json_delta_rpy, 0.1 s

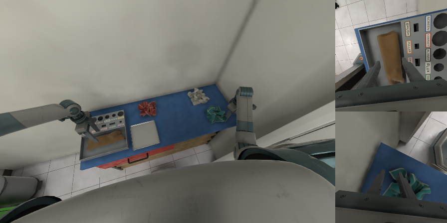R 470 -575 831, 0 -14 -99, -37 92 -13, 42. L 488 381 871, -18 -1 -98, 98 6 -18, 70. Base. Head -12 58. Camera 122 -14 1610, 51 -11 -85, -21 -98 0

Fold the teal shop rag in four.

{"right": {"position": {"x": 0.0, "y": 0.2, "z": -1.9}}}
